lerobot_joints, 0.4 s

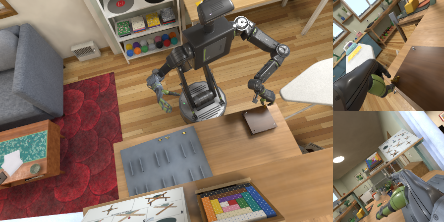R joints -24 26 72 142 86 -49 57, 316 -399 1210, 79 61 -8, 60 -73 32, 96, tips 15 -12 123, 21 106 124, 4 106 125, -13 107 122, -28 104 102. L joints 68 33 -82 106 32 -108 112, 508 178 914, 8 6 -100, -68 -73 -10, 8, tips 15 -30 124, 16 -64 125, 7 -43 72, -10 -40 65, -22 -40 58. Torso joints 444. Base. Camera 813 -540 2226, -42 7 -91, 44 89 -14
{"right_j1.pos": -23.9, "right_j2.pos": 26.2, "right_j3.pos": 72.0, "right_j4.pos": 142.4, "right_j5.pos": 86.2, "right_j6.pos": -48.9, "right_j7.pos": 56.8, "right_grip.pos": 100, "right_thumb_x.pos": 14.9, "right_thumb_y.pos": -12.0, "right_thumb_z.pos": 123.1, "right_index_x.pos": 21.1, "right_index_y.pos": 105.6, "right_index_z.pos": 124.2, "right_middle_x.pos": 3.9, "right_middle_y.pos": 106.3, "right_middle_z.pos": 125.3, "right_ring_x.pos": -12.6, "right_ring_y.pos": 106.7, "right_ring_z.pos": 121.6, "right_little_x.pos": -28.2, "right_little_y.pos": 104.4, "right_little_z.pos": 102.2, "left_j1.pos": 68.0, "left_j2.pos": 32.7, "left_j3.pos": -82.2, "left_j4.pos": 105.5, "left_j5.pos": 31.7, "left_j6.pos": -108.3, "left_j7.pos": 111.8, "left_grip.pos": 9, "left_thumb_x.pos": 14.9, "left_thumb_y.pos": -30.1, "left_thumb_z.pos": 124.3, "left_index_x.pos": 15.8, "left_index_y.pos": -63.8, "left_index_z.pos": 125.4, "left_middle_x.pos": 6.6, "left_middle_y.pos": -42.9, "left_middle_z.pos": 71.6, "left_ring_x.pos": -9.8, "left_ring_y.pos": -40.5, "left_ring_z.pos": 65.2, "left_little_x.pos": -21.9, "left_little_y.pos": -39.7, "left_little_z.pos": 57.9, "t1.pos": 444.5, "forward.pos": 0.0, "left.pos": 0.0, "turn_left.pos": 0.0}

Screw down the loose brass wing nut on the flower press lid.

{"right_j1.pos": -23.9, "right_j2.pos": 26.2, "right_j3.pos": 72.0, "right_j4.pos": 142.4, "right_j5.pos": 86.2, "right_j6.pos": -48.9, "right_j7.pos": 56.8, "right_grip.pos": 100, "right_thumb_x.pos": 14.9, "right_thumb_y.pos": -12.0, "right_thumb_z.pos": 123.1, "right_index_x.pos": 21.1, "right_index_y.pos": 105.6, "right_index_z.pos": 124.3, "right_middle_x.pos": 3.9, "right_middle_y.pos": 106.3, "right_middle_z.pos": 125.3, "right_ring_x.pos": -12.6, "right_ring_y.pos": 106.7, "right_ring_z.pos": 121.6, "right_little_x.pos": -28.2, "right_little_y.pos": 104.3, "right_little_z.pos": 102.2, "left_j1.pos": 71.2, "left_j2.pos": 44.8, "left_j3.pos": -84.4, "left_j4.pos": 109.7, "left_j5.pos": 38.9, "left_j6.pos": -75.8, "left_j7.pos": 75.6, "left_grip.pos": 1, "left_thumb_x.pos": 15.4, "left_thumb_y.pos": -34.1, "left_thumb_z.pos": 123.3, "left_index_x.pos": 15.5, "left_index_y.pos": -60.4, "left_index_z.pos": 124.4, "left_middle_x.pos": 6.6, "left_middle_y.pos": -43.9, "left_middle_z.pos": 73.9, "left_ring_x.pos": -9.8, "left_ring_y.pos": -40.5, "left_ring_z.pos": 65.9, "left_little_x.pos": -20.9, "left_little_y.pos": -38.7, "left_little_z.pos": 59.1, "t1.pos": 444.4, "forward.pos": 0.0, "left.pos": -0.1, "turn_left.pos": 0.0}
